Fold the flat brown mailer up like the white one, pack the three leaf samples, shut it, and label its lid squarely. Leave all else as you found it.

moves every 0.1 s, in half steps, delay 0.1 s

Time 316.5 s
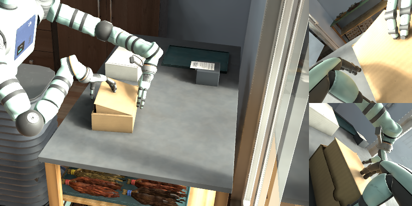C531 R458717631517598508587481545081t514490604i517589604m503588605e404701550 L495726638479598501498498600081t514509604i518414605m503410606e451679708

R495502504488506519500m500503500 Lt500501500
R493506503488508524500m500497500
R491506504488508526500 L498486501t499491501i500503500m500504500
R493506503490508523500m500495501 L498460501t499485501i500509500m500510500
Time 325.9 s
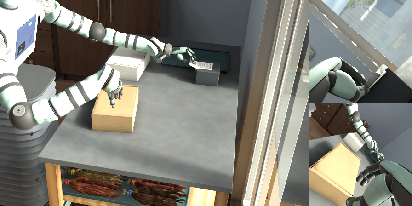C531 R473700589504598517523483596036t513515604i518563605m503563605e404685537 L555720722571569489432572510000t513467603i517457605m503455605e436695739

L455460506i500506498
L451452506t501493497m500502499
L447442507t501493498
L445434506499502503500
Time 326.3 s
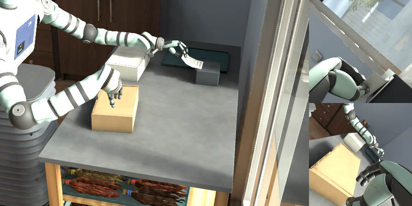C531 R473700589504598517523483596036t513515604i518563605m503563605e404685537 L545712724572568489433573510000t513467603i517458605m503455604e426699748

L446434505500502504500e472474551
L467456504e486480531
Le499490509
hold
